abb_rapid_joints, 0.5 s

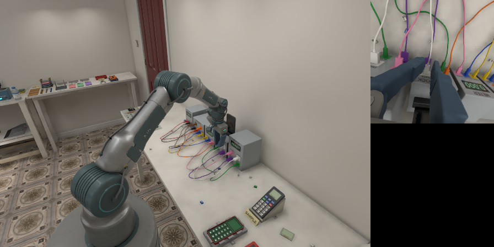R joints -23 53 72 2 49 24, 674 276 103, 6 6 -100, 5 100 6, 17. Torso joints 223. Base. Camera 45 -533 776, 41 78 -47, 87 -49 -5
MoveAbsJ [-22.5,53.3,72.4,2.5,49.5,24.1], vmax, fine, tool0;
g_MoveTo 17.5;
Set_torso [222.7];
Set_base [0.0,0.0,0.0];

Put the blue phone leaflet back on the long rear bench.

MoveAbsJ [-22.7,51.4,73.5,2.4,50.4,24.4], vmax, fine, tool0;
Set_base [-0.1,0.0,0.0];
